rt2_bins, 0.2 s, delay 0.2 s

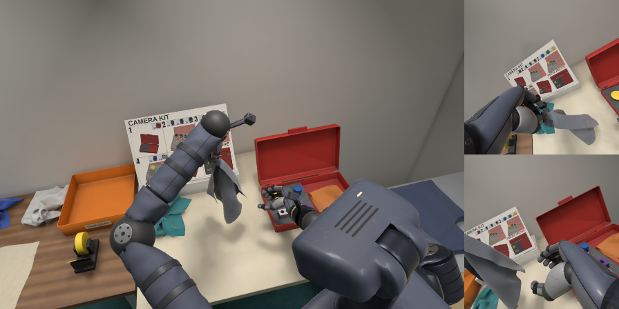R 523 -66 200, 62 63 -47, 73 -69 4, 39, tips 15 19 124, 21 74 125, 4 74 125, -12 75 122, -28 77 109. L 598 65 378, 0 0 -100, -100 -1 0, 0, tips 17 -47 122, 26 -57 126, 4 -53 124, -13 -49 122, -27 -51 109. Base. Camera -77 249 977, 72 -26 -64, -39 -92 -7

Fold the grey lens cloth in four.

0 135 139 127 124 121 113 153 128 128 128 127 128 128 128 128 128 128 128 128 128 128 128 128 128 128 128 128 128 255 128 128 128 128 128 128 128 128 128 128 128 128 128 128 128 128 128 128
